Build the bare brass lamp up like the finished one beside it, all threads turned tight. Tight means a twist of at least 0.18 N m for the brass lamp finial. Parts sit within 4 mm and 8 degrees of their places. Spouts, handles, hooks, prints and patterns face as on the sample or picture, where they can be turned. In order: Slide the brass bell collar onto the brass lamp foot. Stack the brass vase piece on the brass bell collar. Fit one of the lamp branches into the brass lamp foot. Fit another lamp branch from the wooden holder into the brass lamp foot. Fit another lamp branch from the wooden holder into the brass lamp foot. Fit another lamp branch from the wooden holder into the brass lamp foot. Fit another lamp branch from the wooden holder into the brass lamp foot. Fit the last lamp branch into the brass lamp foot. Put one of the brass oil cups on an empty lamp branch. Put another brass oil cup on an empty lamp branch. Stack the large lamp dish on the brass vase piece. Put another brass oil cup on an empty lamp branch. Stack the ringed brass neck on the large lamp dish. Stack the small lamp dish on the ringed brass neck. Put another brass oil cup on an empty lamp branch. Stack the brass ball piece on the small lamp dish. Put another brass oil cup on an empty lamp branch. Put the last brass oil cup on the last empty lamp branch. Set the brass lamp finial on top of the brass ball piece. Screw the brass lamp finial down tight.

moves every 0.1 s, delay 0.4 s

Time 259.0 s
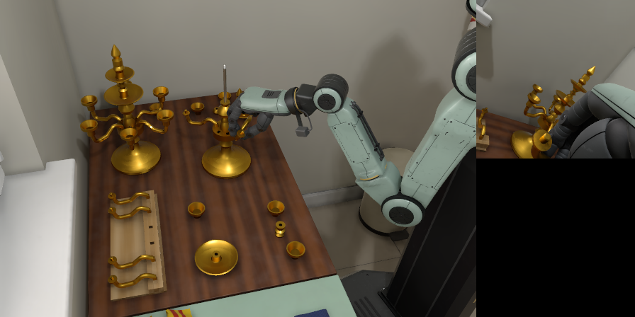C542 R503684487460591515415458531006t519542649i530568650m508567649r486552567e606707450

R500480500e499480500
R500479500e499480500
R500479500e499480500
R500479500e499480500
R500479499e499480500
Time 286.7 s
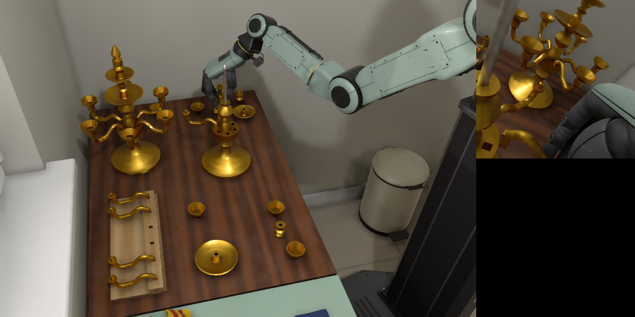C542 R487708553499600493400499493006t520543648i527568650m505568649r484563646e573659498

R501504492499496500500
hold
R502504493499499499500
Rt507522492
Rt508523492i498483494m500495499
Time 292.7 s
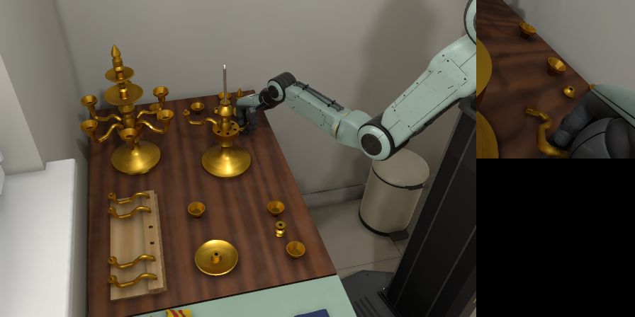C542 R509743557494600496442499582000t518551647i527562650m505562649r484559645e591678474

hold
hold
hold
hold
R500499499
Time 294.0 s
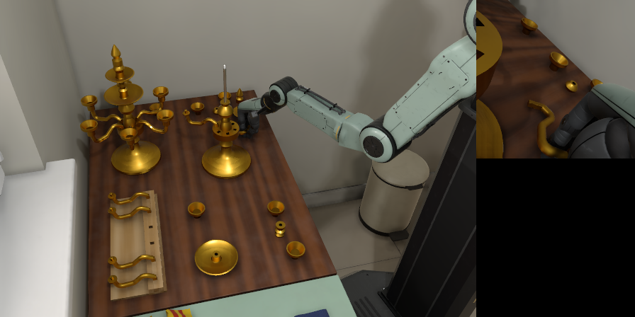C542 R510745557494600496442499582000t518551647i528562650m505562649r484559645e592679473

Rt500498500i500502500m500502500r500503500
Rt501494501i500507500m500508500r500507500
Rt501488501i500510500m500510500r500508499
Rt502484501i500513500m501512499r500511500
Rt501481501i500512500m501514499r500515501
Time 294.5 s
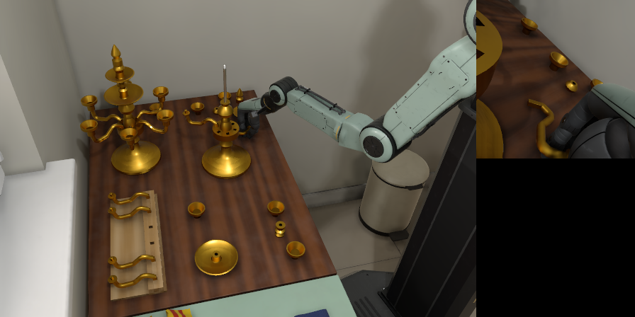C542 R510745557494600496442500582000t517549647i528565650m505564649r484561645e592679473

Rt501485501i500512500m500516500r500511501
Rt500492500m500510501r500512501
Rt500498500m499503501r500509500
Rt500501500
hold
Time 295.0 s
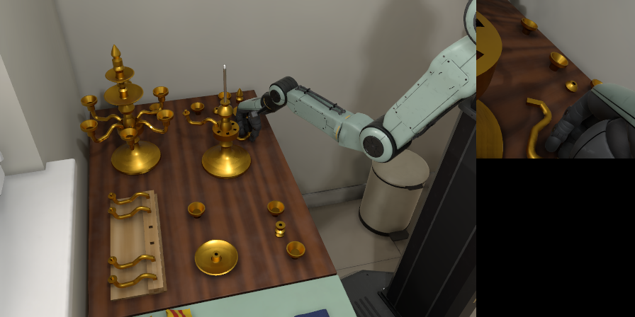C542 R510745557494600496442499582037t519527648i528582650m506584649r484579645e592679473

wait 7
R500499500
hold
R500497500
R500494500
R500489500
R500486499
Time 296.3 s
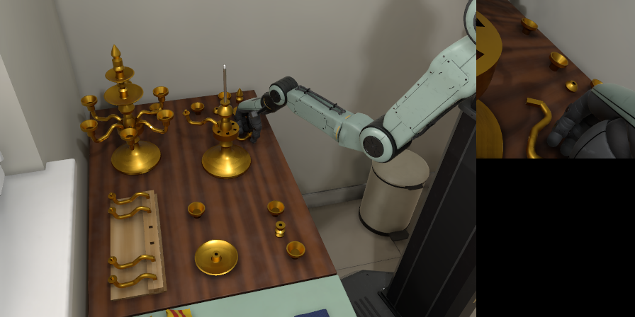C542 R510745557494600496442499582042t519526648i528586650m505587649r484588645e592679473

R500485499
R500486500
R500488500
R500492500
R500496500
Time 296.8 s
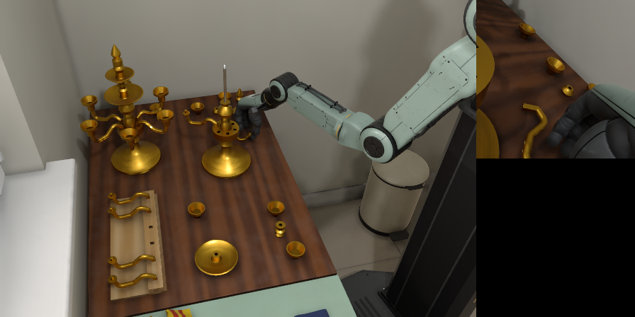C542 R510740557494600496442499582042t519526648i528586650m505587649r484588645e592679473

hold
hold
hold
hold
Ri499501500
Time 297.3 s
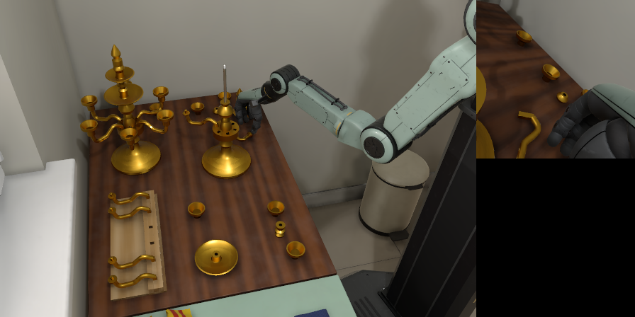C542 R510735557494600496442499582042t519526648i528586650m505587649r484588645e592679473

Rt500494501i499508502m501492496r500497499
Rt500482502i497518502m501479482r501481489
Rt500471501i494530500m502468460r502466469
Rt500470498i493528497m502475453r502466448
Rt500479497m502490466r503482448
Ri498509498m501499482r501496470
Rm500500491r500500489
Rm500499495r500500497
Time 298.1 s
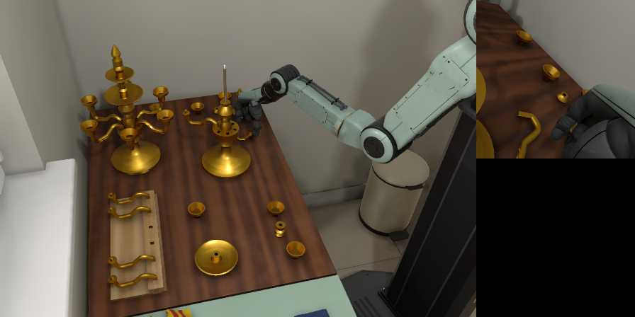C542 R510735557494600496442499582063t519502651i523612652m507558619r484558623e592679473

R499500500500498500500t500506501i500498501
R494500501501495499500t500510501i500496501
R491500502502491498500t500512501i500493501
R491500502502487497500t500511500i500491501
R493499501503485497500t500510500i500490500
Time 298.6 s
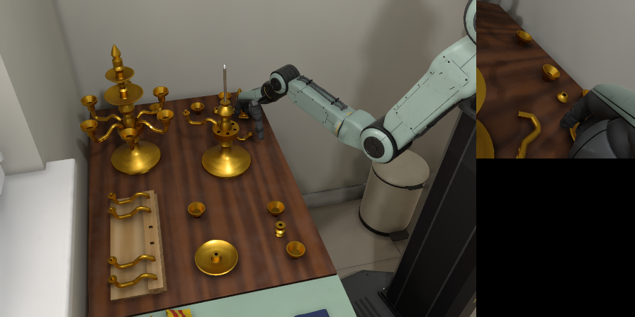C542 R510735557494600496442499581081t519488648i520624649m508553590r487548581e592679473

R494498501503484497500t500510500i500490500
R495498500503483497500t500509497i500490500
R496498500503483498500t501510489i500490495
R496499500504483498500t502510484i500489489
R496499501504483498500t501507485i501490484
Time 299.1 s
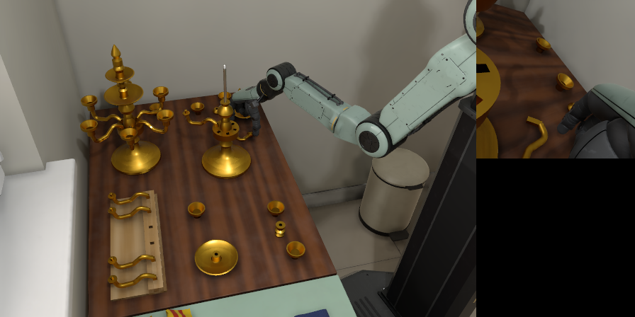C542 R506735557499600500425499567057t519505649i520611650m508552590r487548580e589677477

R496499500504484498500t501506490i502491486
R496499500504484499500t501507495i502491491
R496500500504483499500t501509498i502491497
R497500500504483499500t501510499i501494499
R497500500504483499500t500506500i501495500
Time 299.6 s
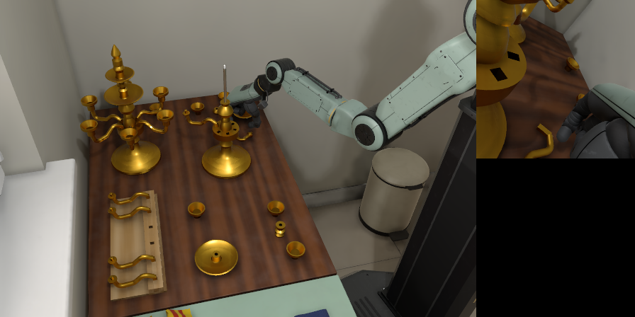C542 R503734558503600508408499539032t521521632i521592636m508552590r487548580e587675481

R497500500505483500500t500504500i500496500
R497501500505483500500t500499500
R497502500504483500500t500500499i500498500
R496501500504483500500t500497500
R496502500504484500500t500501499i500496499m500500499r500500499
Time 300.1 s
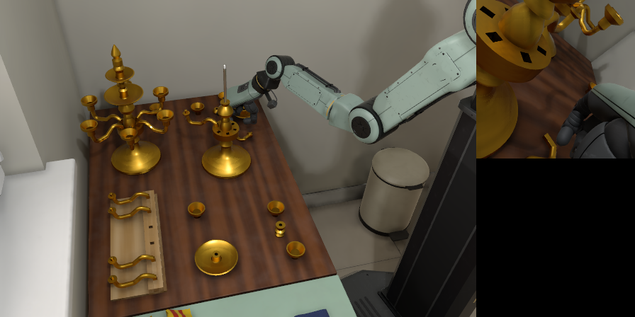C542 R501734558500599517400499506015t522532629i523581630m508552590r487548580e585672485

R497503500504484501500t500501500i500499500m500501500r500501500
R497503501504483502500i500499499m500500499
R497503501504484501500t500501500i500502500m500500501
R497505500504485501500t500501500i500501500
R497506500503487501500r500499500
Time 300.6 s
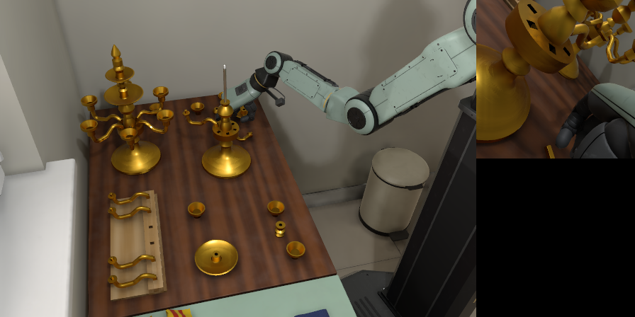C542 R499736558493597525403500474013t522532628i523577630m508552589r487548580e583669490

R498507500502491501500
R499507500501494501500
R500506500501497501500
R499502500501499500500
R500501499500499500500
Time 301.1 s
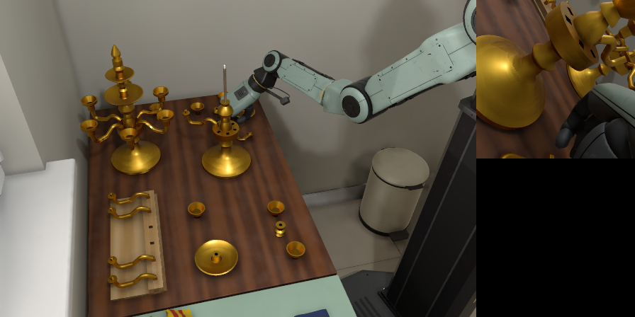C542 R497738559483594528415500448012t522534628i523578630m508552590r487549580e580664496

hold
hold
hold
hold
hold
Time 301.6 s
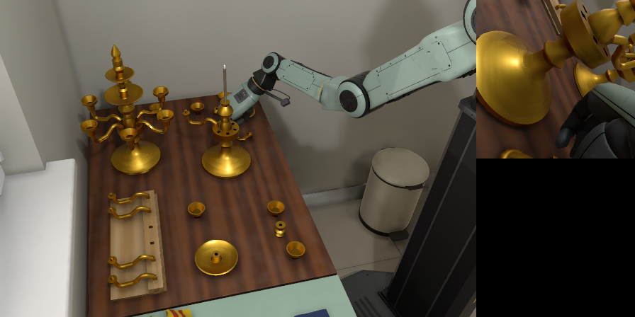C542 R496740559481594528417500444012t522534628i523578630m508552590r487548580e579663497

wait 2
R501505500
R501510500
R500515500
R500517501
R500516501
R500513500
R500508499
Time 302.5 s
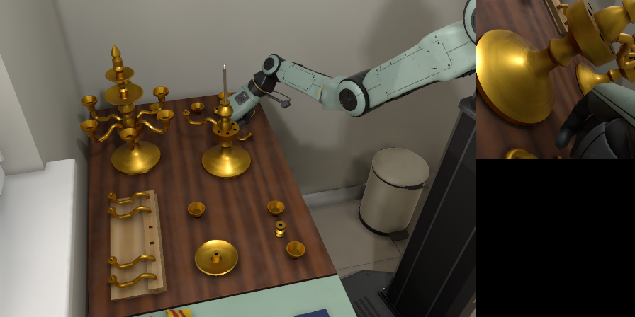C542 R497743559481594528417500444012t522534628i523578630m508552590r487548580e578662498

R500504499
hold
hold
R500501500t500501501i500499501
Rt500505501i500496501
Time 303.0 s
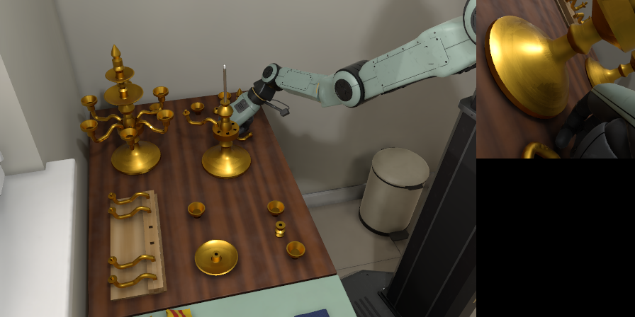C542 R496750559481594528417500444012t522534628i523578630m508552590r487548580e576658502

Rt500505500
Ri501495500
Ri501495500
Rt500501500i501495500
Rt500501500i500496501
Rt500502500i500496501
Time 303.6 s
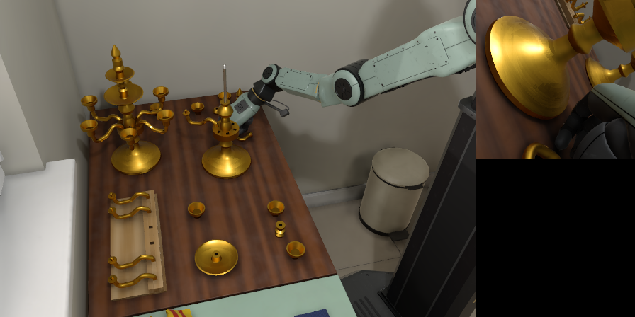C542 R496750559480594528417500444006t522538629i524575630m508552590r487548580e576658502

Rt500504500i500496501
Rt500500499i500500501
Rt500503498i500497498m500500498r500500498
Rt501507496i501494496m500499496r500500496
Rt501510495i502491495
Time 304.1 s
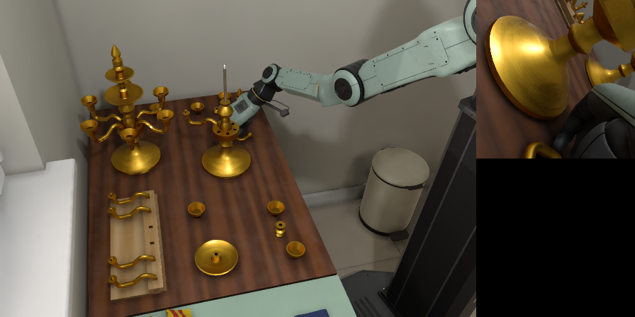C542 R496750559480594528417500444001t522540629i524569630m508552590r487548580e576658502

Rm500500496r500500496
Rt501510496m500500496r500500497
Rt501509497i501493498m500500496r500500497
Rt501506498i500496499m500500496r500500497
Rt501507497i500495498m500500496r500501497
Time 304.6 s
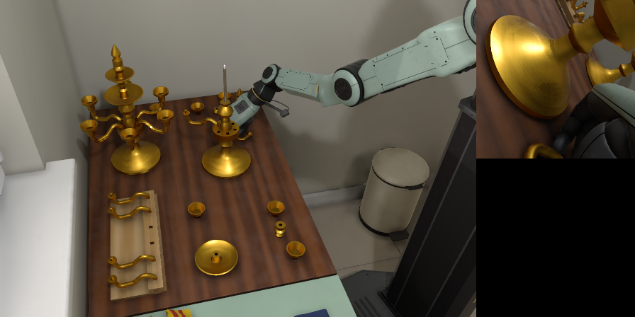C542 R496751559481594528417500444000t522541628i525567629m508552586r487548576e576658502

R500501500t502508496i501494497m500500496r500501497
Rt502509496i502493497m500500497r500501497
Rt502510495i502492496m500501497
Rr500501498
Rm500502499r500502499
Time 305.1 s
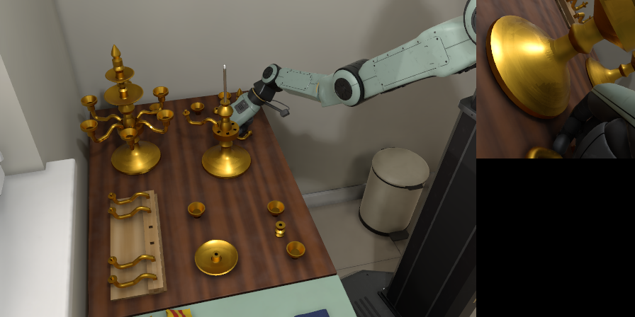C542 R497751559481594528417500444000t522542629i525567629m508552580r487549571e576658502

hold
hold
R500499500
R500497500
R500493500t502508496i500494498m500500499r499501499
R500489500t501505497i499497499
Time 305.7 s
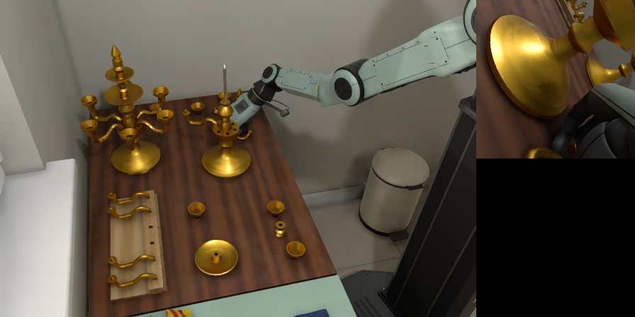C542 R496750559481594528417500444000t522542629i526567629m508554576r487551568e576658502

R500488499t501504498i499498499
R500487499i500497499
R500491500500501499500t501506497i501496498
R500495500i501495497
R500498500500500500500t501508496i501494497
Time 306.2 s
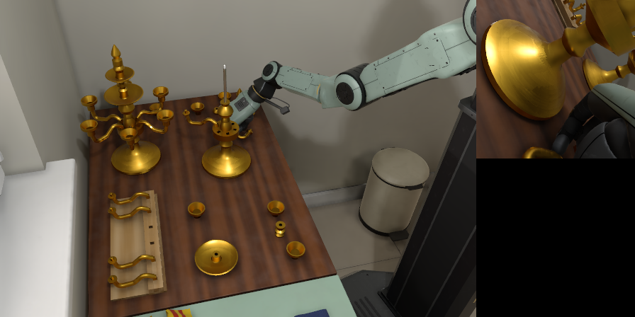C542 R496747559481594528417500444000t523542629i525567630m508554575r486552567e578661499

R500499500t501509495i501493496
Rt501510495i502492496
hold
R500499500500501500500t501511495i502491496
R500499501498504499500
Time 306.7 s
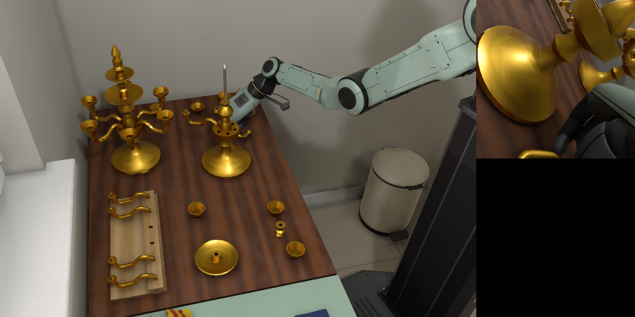C542 R497744559481594528417500444000t523542629i525567630m508554575r486552567e579662498

R500499502496509498500
R501498502495513497500
R501499502495515497500
R501500503495516497500
R501500503494516496500
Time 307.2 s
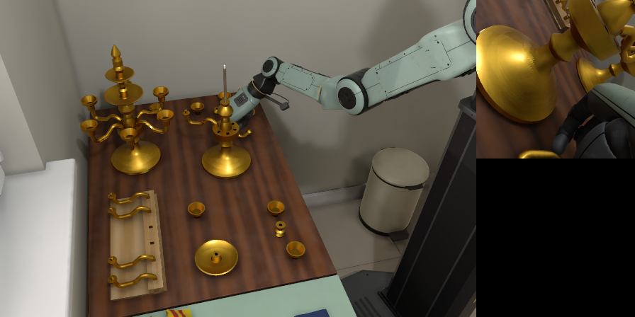C542 R497744560485595527413500451000t523542629i525567631m508554575r486552567e578662498

R501501503494516496500
R501501503495516497500
R501502503495515497500
R501502503494515496500
R501502503494516496500
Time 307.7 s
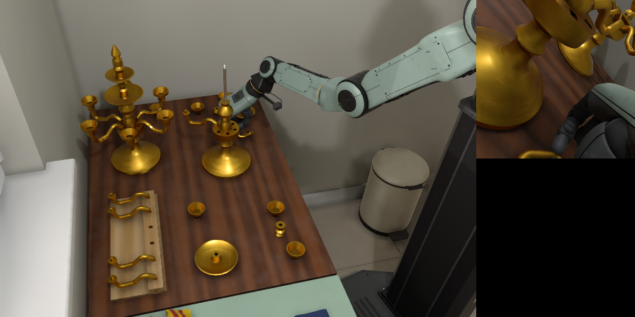C542 R498744561499598518402503479000t523542629i525567631m508554575r486552567e578663497

R501502504495516497500
R501503503495516497500
R501503503494516497500
R502503504494516496500
R502504504494515496500
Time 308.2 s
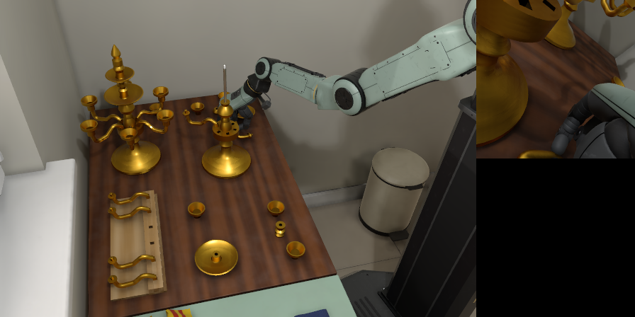C542 R499746562509599506401509509000t523542629i525567631m508554575r486552567e576661497

R501504503495513497500
R501503503497511498500
R501502501499506499500
hold
R500499500500500500500
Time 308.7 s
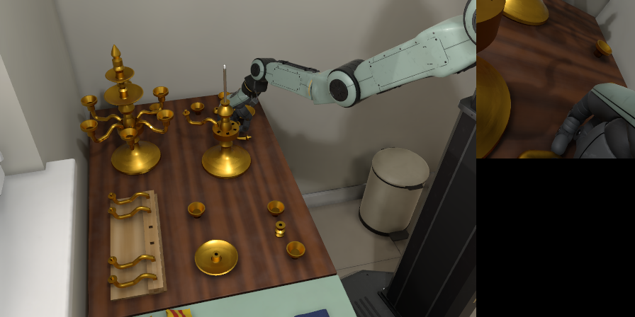C542 R500749564516598491408518536000t523542629i525567631m508554575r486552567e572656501

hold
hold
Rt501508496i501492496
Rt500503499i500497499
Rt500499500i500501500
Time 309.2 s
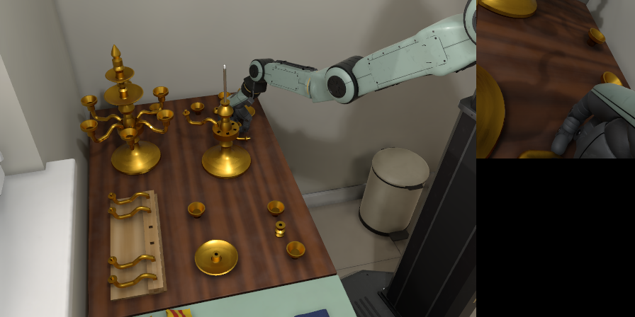C542 R500749564516598489411519540000t523542629i525567631m508554575r486552567e571655501

hold
Rt500499500i500502500
Rt500498500i500504500m500499503r500499502
Rt500495500i499507500m500498508r500498506
Rt499491501i498509499m500498509
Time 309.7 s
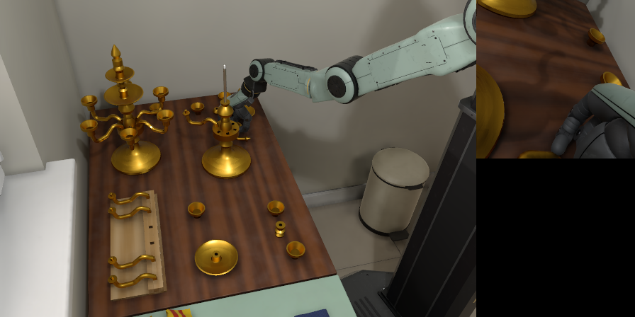C542 R500749564516598489411519540000t523542629i525568631m508554575r486552567e571655501

Rt499494500m500499508r501499506
Rm500500506r501499506
Rt500500499m500501504r500499506
Rm500501503r500499504
R500499500r500499502
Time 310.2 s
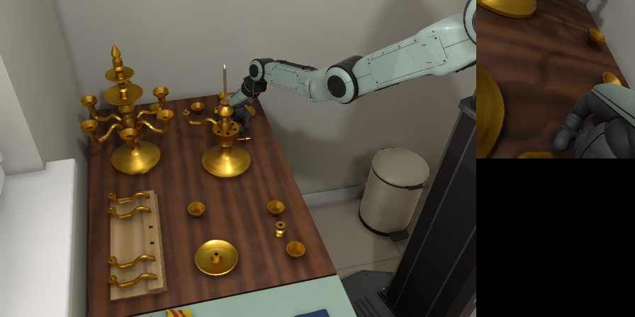C542 R500749564516598489411519540011t522534630i524578630m508552585r486550573e571655501

R500497500
R500495499500499500500
R500493497501495503500
R500493496502490506500
R500497494503487508500
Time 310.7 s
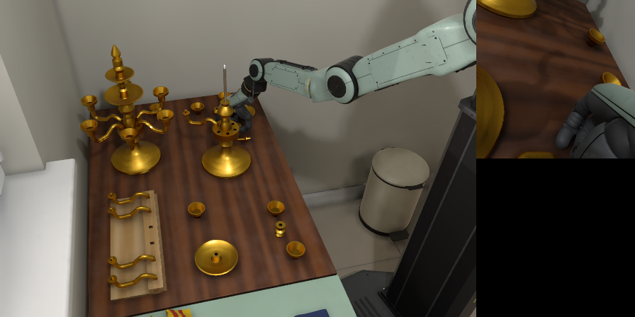C542 R500748564516598489411519540012t522534629i523579630m508553589r487548580e571656501

R500499494503485509500
R500500494503485509500
R500500495503485509500
R500500495503486509500
R499500496502488507500
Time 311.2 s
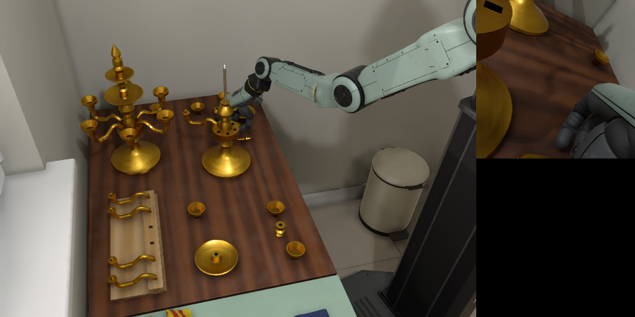C542 R499746562506600495403507522012t522534629i523579630m508553589r487548580e577661498

R500500497501493504500
hold
hold
hold
R500504500500498500500
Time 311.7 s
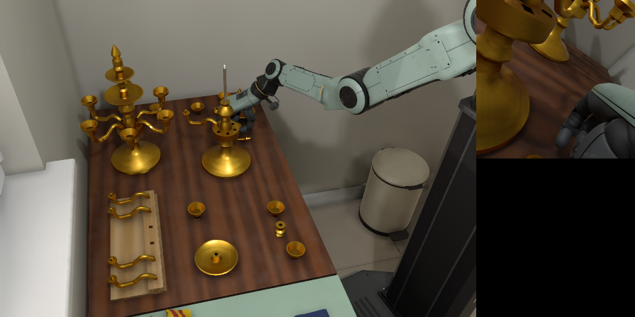C542 R499746560493600500400493499012t522534629i523579630m508553589r487548580e580662499

R501508501500496500500
R501509501
R500508500
R500506499
R500503499
hold
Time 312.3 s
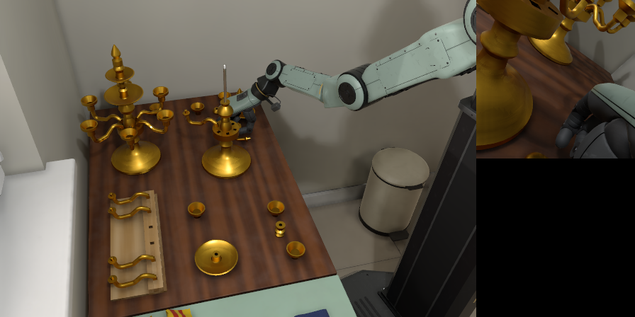C542 R499748560493600500400493496012t522534629i523579630m508553589r487548580e578659502

hold
R500500500t500502500i500499500
Rt500505500i500496500
hold
Ri500496500
Ri500495500
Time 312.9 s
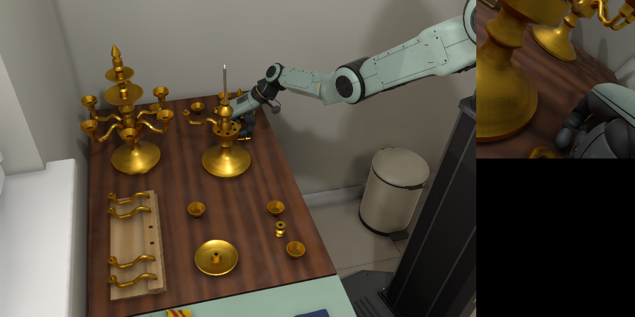C542 R499751560493600500400493496012t522534629i523579630m508553589r487548580e577657503

Rt500501500
Rt500501500i501495500
Rt500502500i501495500
Rt500503500i501495500
Rt500504500i500495500
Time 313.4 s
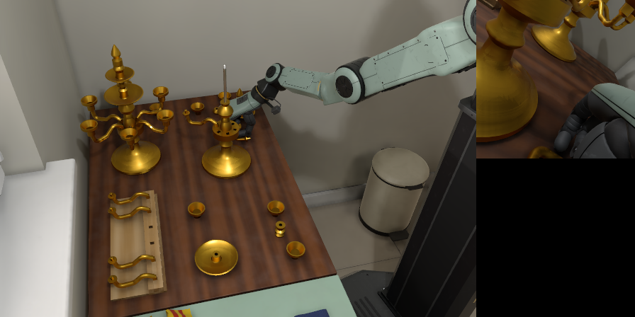C542 R499751560493600500400493496004t522539629i524572630m508553589r487548580e577657503

Rt500500499i499500500
Rt501504497i501496497m500500498r500500498
Rt501509495i502492495m500499496r500500496
Rt501512494i502489493
Rt501511495i502489494m500500496r500500496
Rt501512495i502488494m500500496r500500497
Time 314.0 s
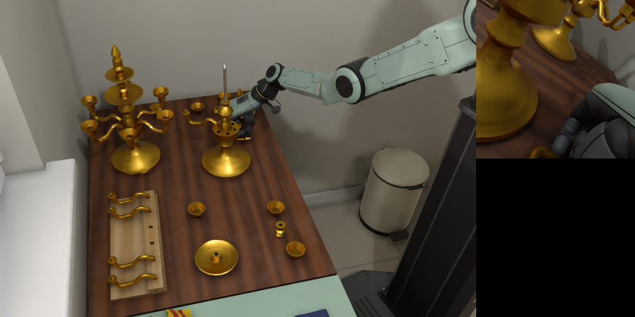C542 R499751560493600500400493496000t522541628i525567631m508553589r487548579e577657503

Rm500500496r500500497
Rm500500496r500501497
Rm500500496r500501497
hold
R500498500t502512494m500501497r500501497
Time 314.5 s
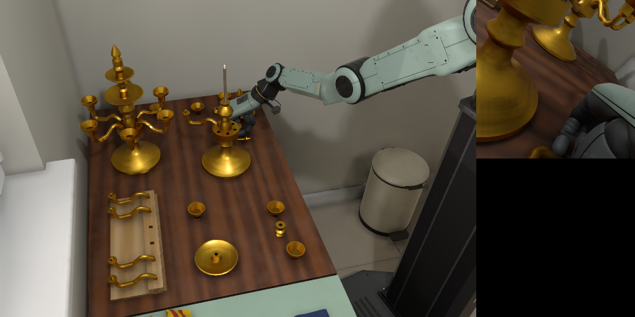C542 R499751560493600500400493496000t522542628i525566631m508552582r487548573e577657503

R500496500
R500493500
R500491499i503488492m500501498r500502499
R501490499
R500488500
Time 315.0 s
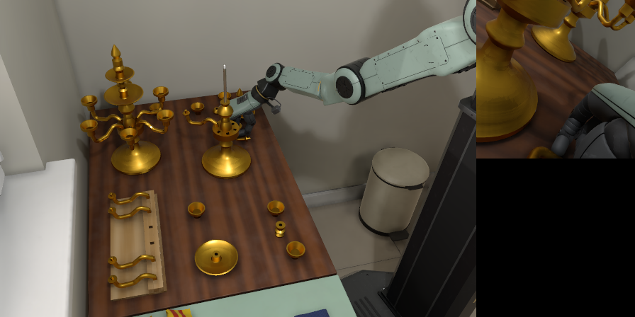C542 R499750560493600500400493496000t522542629i525566631m508553577r487550569e577658503

R500488501
R500491500
R500494500
R500495500
hold
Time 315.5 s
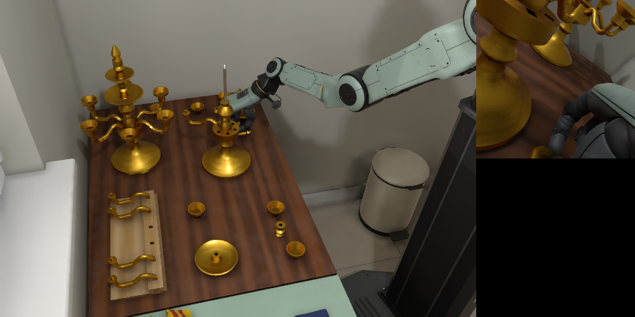C542 R499744560493600500400493496000t523542628i529566631m508554575r487552568e580661500

hold
hold
R500492500499503498500
R500486499499506497500t501510495i498489493
R500485499499509496500i498490493
R501487499498512494500t502510496
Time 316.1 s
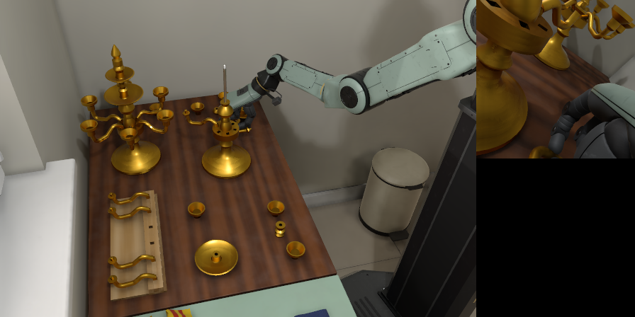C542 R499742560493600500400493496000t523542628i529566631m508554575r487552568e580662499

R501487500497515494500i501490494
R500488499496516493500
R500488499496517493500
R500488500496517493500
R499490499496516493500
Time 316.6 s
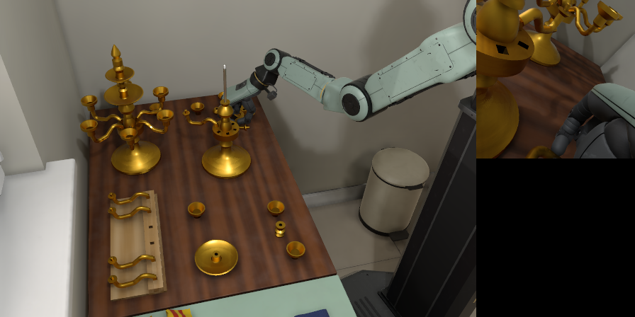C542 R499736560500600497401501513000t523542629i525566631m508554575r487552568e581666494

R499490499496516493500
R499491500495517493500
R499491500495517493500
R499492499495516493500
R499492499494516494500t501510495i502491495
